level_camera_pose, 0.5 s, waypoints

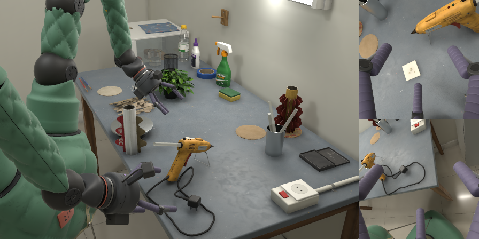R -45 574 738, 69 49 54, 62 -1 -78, 102. L -29 636 1329, 69 65 -32, -41 -1 -91, 86. Camera 1574, 0 46 89, 100 0 0
R489644434569549554562499422102 L493659582569565468459499409086

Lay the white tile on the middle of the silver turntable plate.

R489644434569548554562499422102 L506675591549585479439516422086
